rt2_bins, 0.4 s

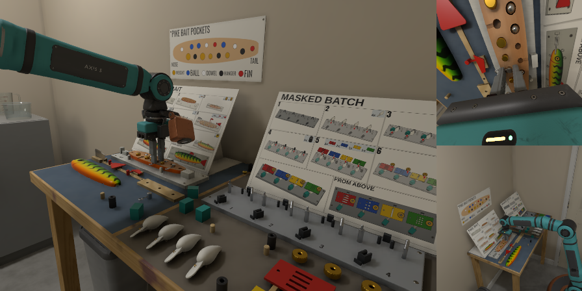R 534 -536 45, 0 0 -100, 69 -73 0, 16. Base. Camera -267 -637 300, 96 -11 -26, -11 -99 3

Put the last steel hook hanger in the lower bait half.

0 112 128 150 128 128 128 217 128 128 128
